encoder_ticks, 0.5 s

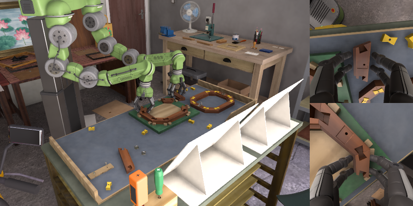R joints -12 -21 75 50 126 140 -48, 454 -113 928, -9 -1 -100, -99 -12 9, 37, tips 18 -27 145, 18 26 145, -18 25 146, -18 -27 146. L joints -6 26 28 47 137 124 6, 618 145 911, 0 0 -100, 72 70 0, 47, tips 18 32 147, 18 -31 147, -18 -31 147, -18 31 147. Torso joints 780. Base. Camera 758 -1353 1633, -17 87 -46, 98 18 -2
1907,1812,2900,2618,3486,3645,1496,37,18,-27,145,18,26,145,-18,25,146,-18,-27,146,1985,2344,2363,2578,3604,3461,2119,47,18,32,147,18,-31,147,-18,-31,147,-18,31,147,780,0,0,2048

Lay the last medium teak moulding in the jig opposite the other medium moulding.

1908,1813,2898,2618,3487,3643,1497,47,18,-30,147,18,30,146,-18,29,146,-18,-30,146,1985,2352,2356,2567,3601,3457,2115,21,18,16,144,18,-10,142,-18,-12,142,-18,12,142,780,0,0,2048
